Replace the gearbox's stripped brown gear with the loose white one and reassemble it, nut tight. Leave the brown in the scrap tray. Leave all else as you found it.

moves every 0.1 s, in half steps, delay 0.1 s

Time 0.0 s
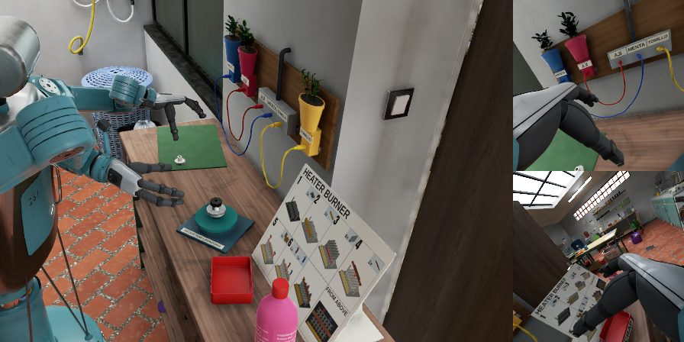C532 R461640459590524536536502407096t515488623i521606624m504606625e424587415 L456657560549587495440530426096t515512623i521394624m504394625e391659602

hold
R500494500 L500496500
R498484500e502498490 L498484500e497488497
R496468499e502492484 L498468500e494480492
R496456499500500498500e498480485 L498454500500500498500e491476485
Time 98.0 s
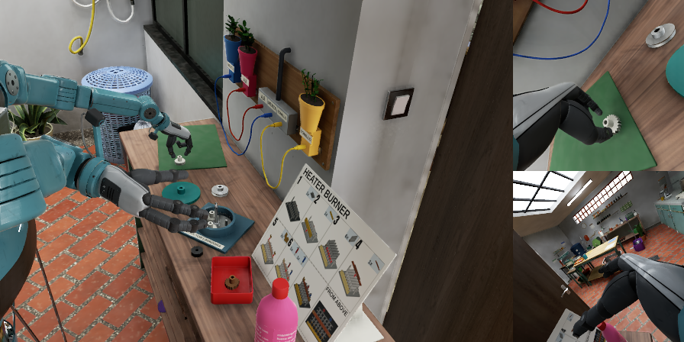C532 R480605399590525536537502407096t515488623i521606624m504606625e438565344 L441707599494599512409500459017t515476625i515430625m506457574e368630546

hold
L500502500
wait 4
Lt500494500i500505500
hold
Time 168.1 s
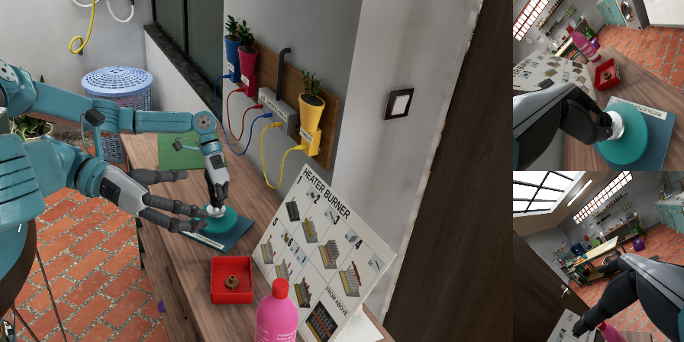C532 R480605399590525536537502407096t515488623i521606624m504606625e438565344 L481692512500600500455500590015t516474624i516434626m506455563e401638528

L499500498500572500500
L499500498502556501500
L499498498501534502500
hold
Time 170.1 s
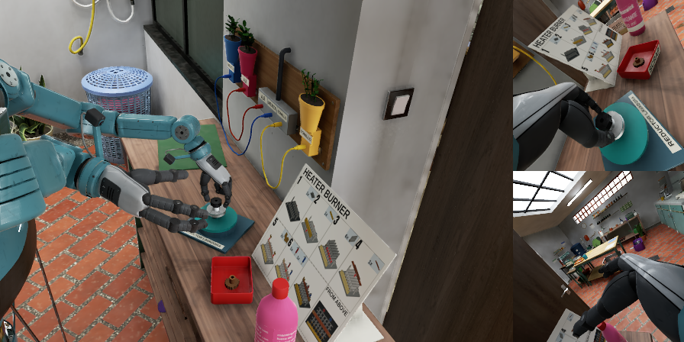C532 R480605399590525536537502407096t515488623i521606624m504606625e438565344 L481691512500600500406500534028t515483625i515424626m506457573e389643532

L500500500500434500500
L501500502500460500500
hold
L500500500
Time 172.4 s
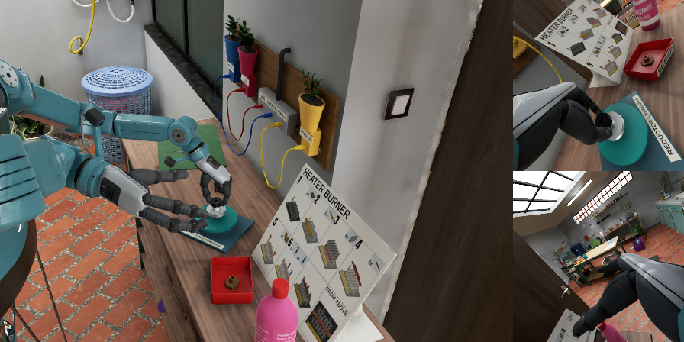C532 R480605399590525536537502407096t515488623i521606624m504606625e438565344 L481691512500600500407500537015t516475624i515434626m506456568e388643532

L500502500500606500500
L498502499500608500500t500478494m500500497
L498502499500606500500
L499502498500588500500
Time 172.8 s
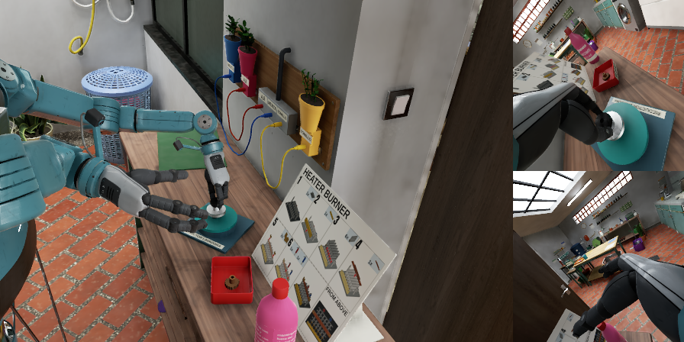C532 R480605399590525536537502407096t515488623i521606624m504606625e438565344 L481691512500600500458500591014t516475625i515434626m507456564e402637529

L501502498500570500500i503522492m500499499
L498500499502554501500
L498500499501530502500
L500500500501510502500
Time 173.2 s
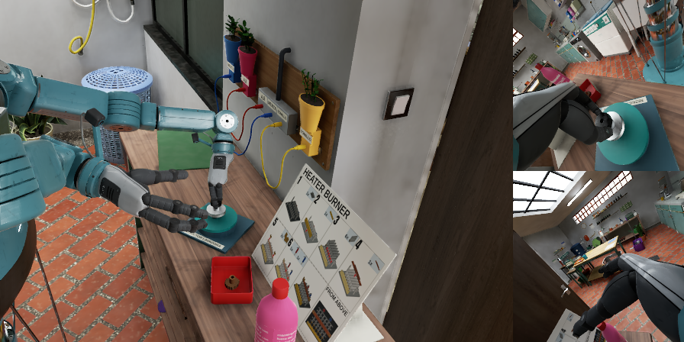C532 R480605399590525536537502407096t515488623i521606624m504606625e438565344 L481691512501600499503501600015t516475625i515434625m507455563e420628517

hold
hold
Lt499481494i503520493
L500500500500494500500t500491498i502509498
L500502500500484500500t500501500i500499500
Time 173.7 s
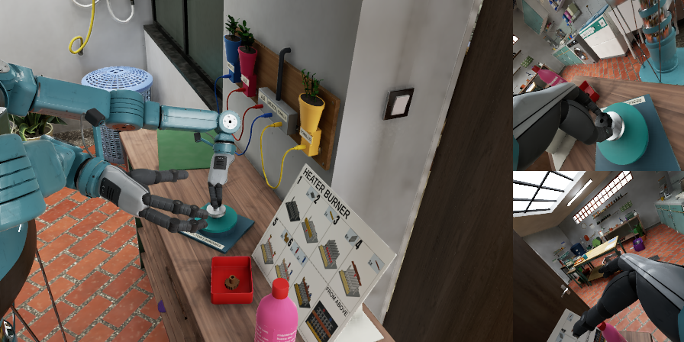C532 R480605399590525536537502407096t515488623i521606624m504606625e438565344 L481691512500600500505500600015t516475625i515434625m507455563e423625515

L500502500500470500500
L500502500500446500500t500501500i499499500
L500502500500424500500t501502500i500498500
L499500502500408500500t501503500i500496500
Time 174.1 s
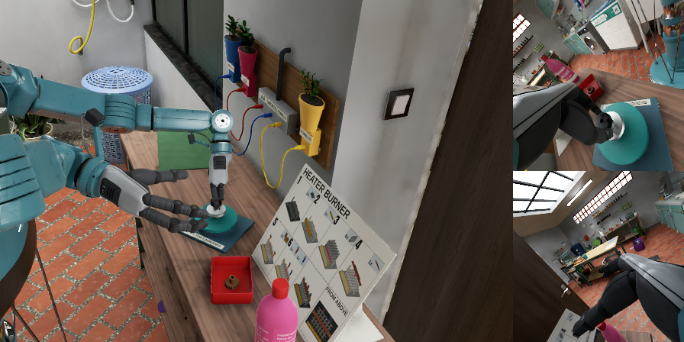C532 R480605399590525536537502407096t515488623i521606624m504606625e438565344 L481692512500600500482500598018t516477625i515432626m507455563e413632522

L499500502498398499500t500508500i500491500m500501505
L500500500499394498500t499505499i500491499m500502507
L501498496499394498500t499502500i500496500m500501507e429544502
L503498497499394498500m500500506e449556472
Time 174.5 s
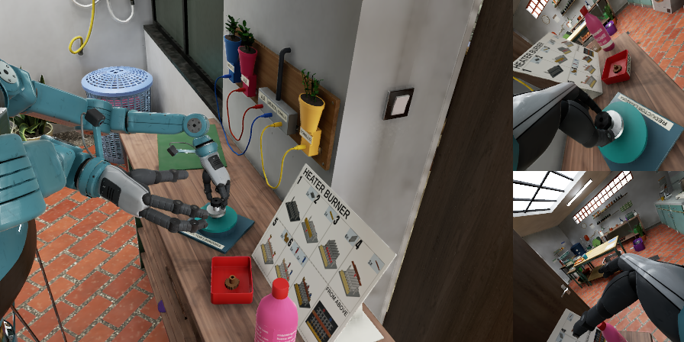C532 R480605399590525536537502407096t515488623i521606624m504606625e438565344 L481692513499600501423499563028t516483624i515424626m507457567e394640532

L502500501498390499500
L499500502498388499500i500501500m500500503
L500500500500388500500
L500500500500396500500
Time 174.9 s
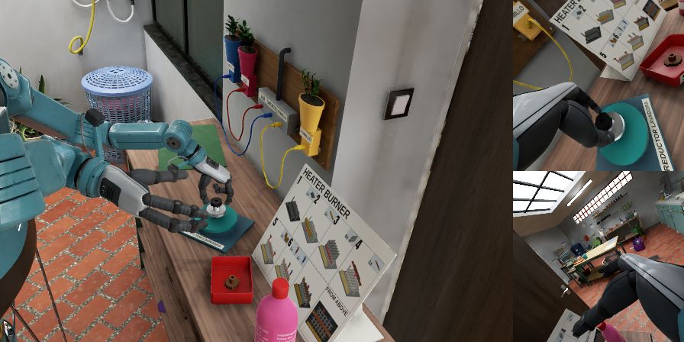C532 R480605399590525536537502407096t515488623i521606624m504606625e438565344 L481691513500600500402500481028t515483625i515423626m507457574e387653521

L500500500500410500500
L500500500502434501500
L501502498501464502500
L501502498501486502500
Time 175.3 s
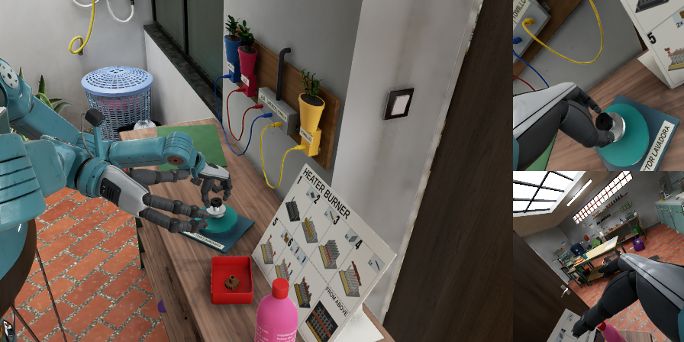C532 R480605399590525536537502407096t515488623i521606624m504606625e438565344 L481691513501600500425501434027t515483625i515423626m507457574e392658511

hold
hold
hold
hold
hold
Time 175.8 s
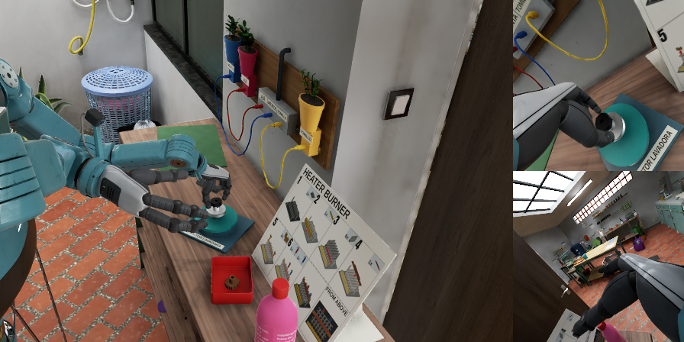C532 R480605399590525536537502407096t515488623i521606624m504606625e438565344 L481691513500600501430501429027t515483625i515423626m507457574e393658510

Lt500494500i500506500
hold
Lt500495500i500506500
Lt500495500i500506500
Lt500500499i500507500
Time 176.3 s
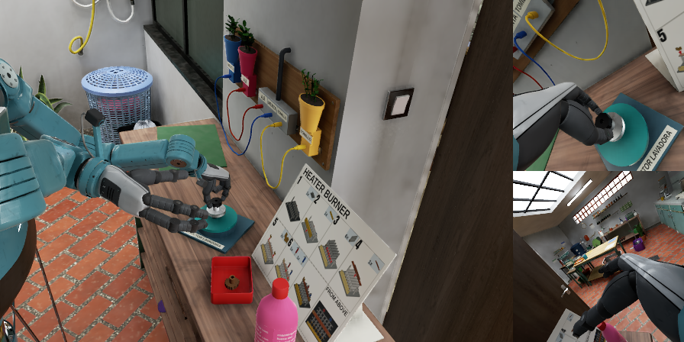C532 R480605399590525536537502407096t515488623i521606624m504606625e438565344 L481691513500600500429500429019t515478625i515430626m507457574e393658510

L500500500i501507500
Lt500494499i501506499
Lt501480495i502517494m500500498
Lt503468490i505528488m500500497
Lt503465487i506532485m500500497
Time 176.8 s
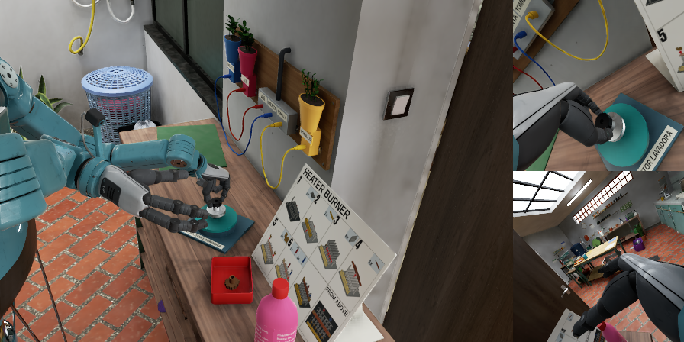C532 R480605399590525536537502407096t515488623i521606624m504606625e438565344 L481691513500600500430501429016t515477624i515434626m507457574e393658510

L500500500500512500500m500500497
L500500500500540500500i506531486m500500497
L500498500500562500500m500500497
L500500500498572499500m500500497
